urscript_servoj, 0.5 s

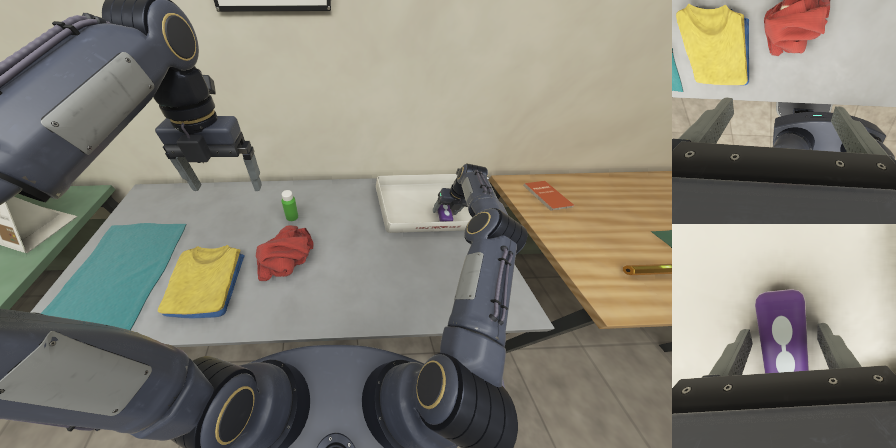R joints 23 72 6 23 -23 66 -10, 695 -456 26, 21 -3 -98, -14 -99 0, 73. L joints -15 7 7 75 -20 105 18, 390 214 426, 0 0 -100, 0 -100 0, 110. Torso joints 500. Base. Head 0 50. Camera 50 -1 709, 64 0 -77, 0 -100 0
servoj([0.4006, 1.2493, 0.1049, 0.4099, -0.3967, 1.1560, -0.1786]) # right
rq_move(87) # right
servoj([-0.2621, 0.1238, 0.1163, 1.3063, -0.3506, 1.8304, 0.3076]) # left
rq_move(0) # left
set_torso([0.500])
set_base([0.000, 0.000, 0.0000])
set_head([0.0011, 0.8722])

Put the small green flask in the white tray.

servoj([0.3862, 1.1884, 0.1024, 0.4393, -0.3935, 1.1909, -0.1720]) # right
set_base([0.000, 0.000, 0.0001])
set_head([0.0024, 0.8696])
